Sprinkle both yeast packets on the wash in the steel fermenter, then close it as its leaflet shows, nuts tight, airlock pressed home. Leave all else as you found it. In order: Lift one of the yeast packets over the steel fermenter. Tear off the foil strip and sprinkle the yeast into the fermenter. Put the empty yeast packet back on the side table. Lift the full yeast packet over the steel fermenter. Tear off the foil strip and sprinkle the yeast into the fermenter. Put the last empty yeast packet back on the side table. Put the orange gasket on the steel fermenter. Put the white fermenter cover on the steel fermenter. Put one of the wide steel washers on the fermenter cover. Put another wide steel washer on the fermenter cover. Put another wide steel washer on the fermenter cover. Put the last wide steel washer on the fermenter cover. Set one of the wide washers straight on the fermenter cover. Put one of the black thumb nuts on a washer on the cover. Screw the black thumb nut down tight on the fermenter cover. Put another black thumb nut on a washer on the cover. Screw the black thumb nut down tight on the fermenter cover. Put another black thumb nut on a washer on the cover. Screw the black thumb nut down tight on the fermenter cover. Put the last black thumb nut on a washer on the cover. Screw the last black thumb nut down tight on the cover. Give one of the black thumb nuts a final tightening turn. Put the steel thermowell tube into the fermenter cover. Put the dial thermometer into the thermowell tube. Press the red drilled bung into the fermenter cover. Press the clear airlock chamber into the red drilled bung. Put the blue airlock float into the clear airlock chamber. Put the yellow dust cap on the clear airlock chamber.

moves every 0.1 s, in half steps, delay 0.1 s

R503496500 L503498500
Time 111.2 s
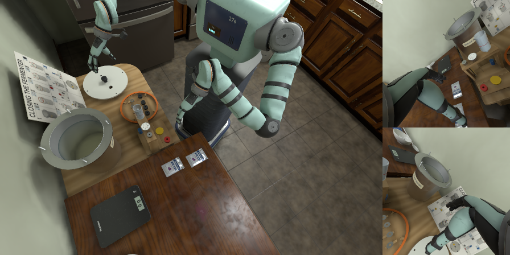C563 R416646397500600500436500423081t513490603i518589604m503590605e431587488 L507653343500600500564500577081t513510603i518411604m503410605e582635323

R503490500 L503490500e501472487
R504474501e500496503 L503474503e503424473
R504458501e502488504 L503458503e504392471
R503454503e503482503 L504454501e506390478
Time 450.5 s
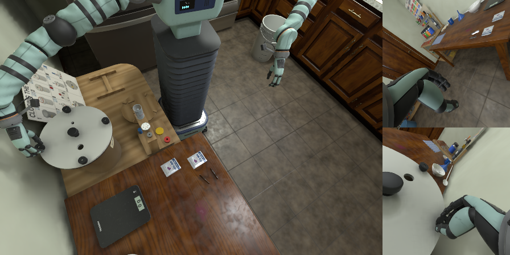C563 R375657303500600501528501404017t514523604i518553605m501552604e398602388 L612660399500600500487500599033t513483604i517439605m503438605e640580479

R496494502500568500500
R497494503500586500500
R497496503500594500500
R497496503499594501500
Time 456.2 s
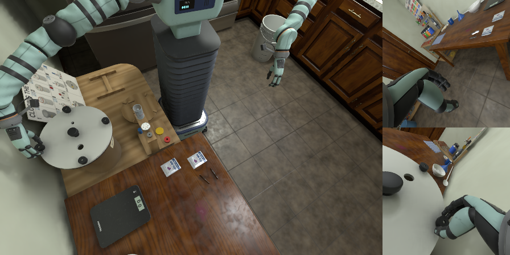C563 R375657303500600501531500405025t512520605i517557605m504558605e398601388 L612660399500600500487500599033t513483604i517439605m503438605e640580479

Ri500495500m500495500
Rt500503500i500499500m500499500
Rt502521495i500490497m500495498
Rt505538484i499479491m500489495
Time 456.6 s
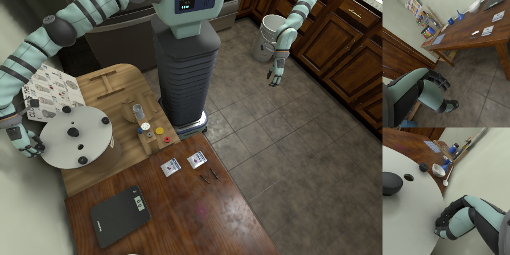C563 R375657303500600500531500405023t512519604i518554606m504554606e398601388 L612660399500600500487500599033t513483604i517439605m503438605e640580479

Rt507548470i499471483m501484491
Rt507546471
R497494500500516500500i500470483m501482491
R499494499501548501500i499471484
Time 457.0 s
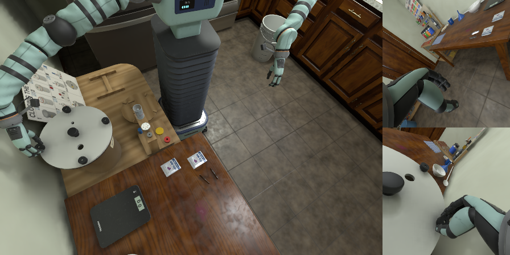C563 R375657303500600501530501405017t513523604i518552604m505554605e397601389 L612660399500600500487500599033t513483604i517439605m503438605e640580479

R499494501500574500500t507546470
R499494501497582500500
R496494502497568500500
R493494502497536500500t517545471i498475486m497479490
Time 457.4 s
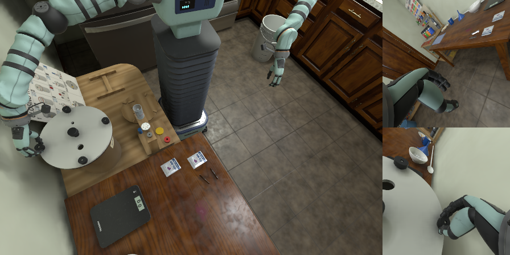C563 R376657303500600501485501401016t504524603i519550604m507556605e391594395 L612660399500600500487500599033t513483604i517439605m503438605e640580479

Rt521545471m497478489
hold
Rt523546470i498477487
R492494503500520500500m504481491
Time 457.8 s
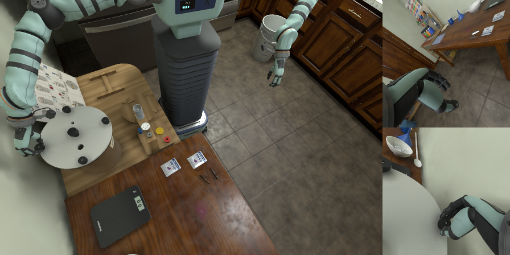C563 R376657303500600500470500404015t501524603i518548604m500554605e391591395 L612660399500600500487500599033t513483604i517439605m503438605e640580479

R493496505503556500500
R495494503501570501500t520546469i498474485m505483492
R495494503497546503500
R496494504499518501500
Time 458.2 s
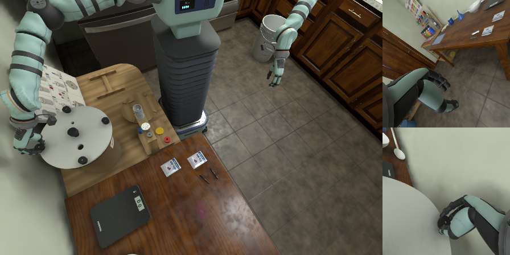C563 R376657303501600501439501420015t505524604i519550605m499554605e392590393 L612660399500600500487500599033t513483604i517439605m503438605e640580479

hold
hold
Rt515534485i498481491m505487495
Rt504509498i499495498m501497499
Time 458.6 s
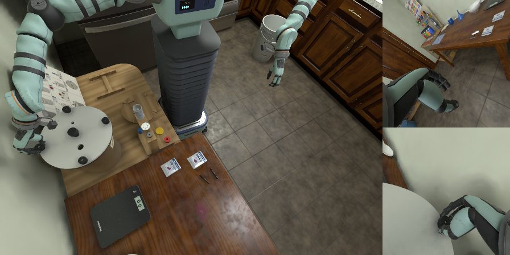C563 R376657302501600500437501422015t505524604i519550605m499554605e393590392 L612660399500600500487500599033t513483604i517439605m503438605e640579479

Rt500499500i501500500m499500500
Rt501499500i501501500m499501500
Rt501499500i500501500m499501500
Rt501498500i499502500m499502500
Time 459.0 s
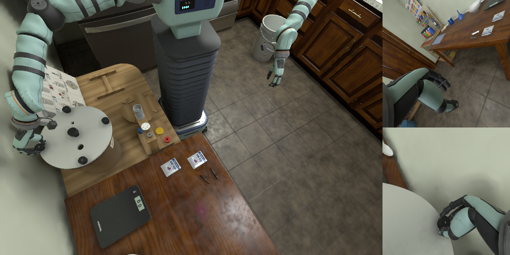C563 R376657303501600500437501423020t504522604i520553605m499556606e393590392 L612660399500600500487500599033t513483604i517439605m503438605e640580479

Rt503493500i499507500m500506499
Rt506490500i499515500m502511499
Rt506491500i499518499m503509499
Rt505495501i499510500m503505500
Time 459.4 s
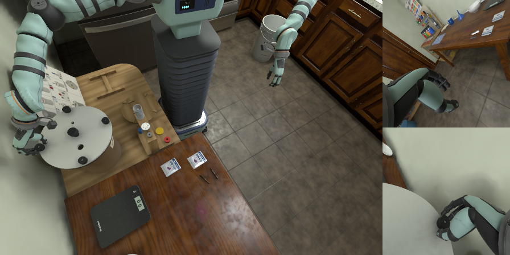C563 R375657303501600500436501423032t507516604i519560605m499562605e393590392 L612660399500600500487500599033t513483604i517439605m503438605e640580479

Ri499501500m503501500
Rt502500500
R500490503t501501500i500497500m502500500
R502474504
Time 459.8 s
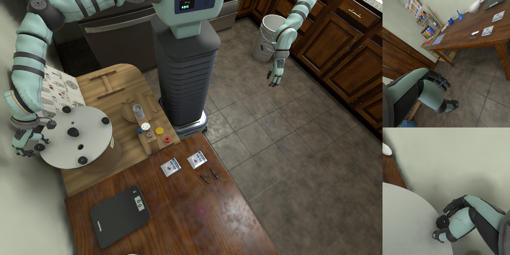C563 R375657303501600500436501423044t512511605i518568605m502567605e393590392 L612660399500600500487500599033t513483604i517439605m503438605e640580479

R502458510
R504448525500498500500
R510450549500494500500
R521474578499488501500
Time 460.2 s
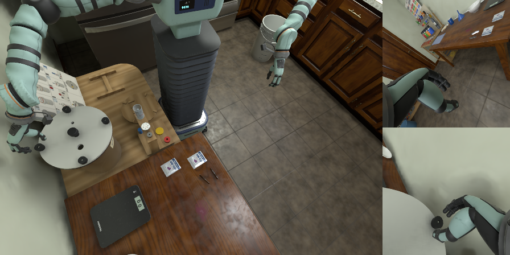C563 R376648306500600500437500422042t512512604i518567605m503567605e389580398 L612660399500600500487500599033t513483604i517439605m503438605e640580479

R528498600500482500500
R531510609501480499500
R531512609501480499500
R529510599501482499500e520426529
